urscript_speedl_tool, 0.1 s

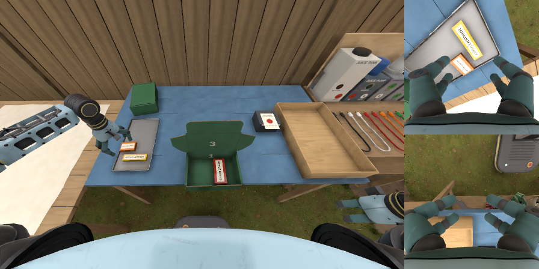R 479 505 47, 0 100 0, -100 0 0, 44, tips 19 -30 114, 19 30 115, -19 31 115, -19 -31 114. L -370 510 313, 0 100 0, -54 0 -84, 74, tips 19 45 131, 19 -45 131, -19 -45 131, -19 45 131. Base. Head 0 54. Camera 1445, 0 81 58, 100 0 0

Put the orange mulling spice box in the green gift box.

speedl(in_tool([0.000, 0.000, 0.000, 0.00, 0.00, 0.00]), a=5) # right
rq_move(154) # right
set_thumb([0.000, 0.000, 0.000]) # right
set_index([0.000, 0.000, 0.000]) # right
set_middle([0.000, 0.000, 0.000]) # right
set_ring([0.000, 0.000, 0.000]) # right
speedl(in_tool([-0.047, -0.050, -0.005, 0.01, 0.02, -0.65]), a=5) # left
rq_move(84) # left
set_thumb([0.000, 0.000, 0.000]) # left
set_index([0.000, 0.000, 0.000]) # left
set_middle([0.000, 0.000, 0.000]) # left
set_ring([0.000, 0.000, 0.000]) # left
set_base([0.000, 0.000, 0.00])
set_head([0.00, 0.00])
